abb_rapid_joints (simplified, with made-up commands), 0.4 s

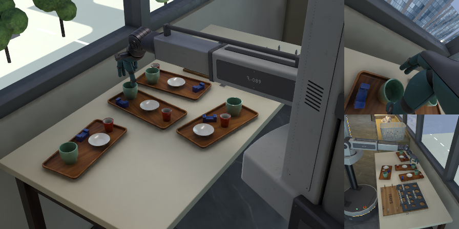R joints -16 85 215 -12 -49 21, 827 201 914, 0 0 -100, 100 0 0, 75, tips 15 2 122, 24 93 122, 6 93 123, -9 31 78, -18 32 70. Torso joints 680. Base. Camera -565 811 1755, 72 -42 -56, -51 -86 -2
MoveAbsJ [-15.6,84.5,214.6,-12.4,-49.2,20.7], v10, fine, tool0;
g_MoveTo 75.5;
Set_thumb [14.8,2.2,122.2];
Set_index [23.7,92.6,122.0];
Set_middle [6.1,92.7,123.1];
Set_ring [-8.5,31.1,78.1];
Set_little [-18.3,31.9,70.5];
Set_torso [680.3];
Set_base [0.0,0.0,0.0];

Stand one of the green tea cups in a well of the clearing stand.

MoveAbsJ [-15.2,83.1,212.7,-12.4,-47.7,20.6], v50, fine, tool0;
g_MoveTo 57.4;
Set_thumb [14.8,11.7,122.1];
Set_index [23.7,81.6,123.0];
Set_middle [6.0,83.3,123.1];
Set_ring [-8.7,30.7,78.0];
Set_little [-17.6,32.2,70.8];
Set_base [0.0,0.1,0.0];
